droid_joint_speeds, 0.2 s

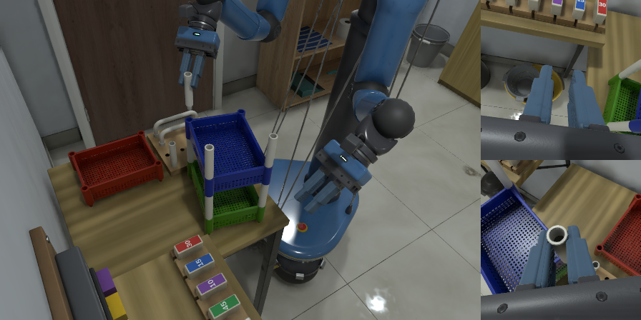R joints -25 12 118 19 -84 161, 535 75 1068, 50 58 -64, 76 -65 0, 18. L joints 50 -4 127 33 -84 143, 442 462 1014, 76 7 -64, 9 -100 0, 21. Torso joints 716. Base. Camera 790 786 1582, -35 -60 -72, -89 45 6

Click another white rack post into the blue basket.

[-0.10, 0.13, -0.18, -0.07, 0.07, 0.05, 1.00, 0.00, 0.00, 0.00, 0.00, 0.00, 0.00, 0.77, 0.000, 0.000, 0.000, 0.00]
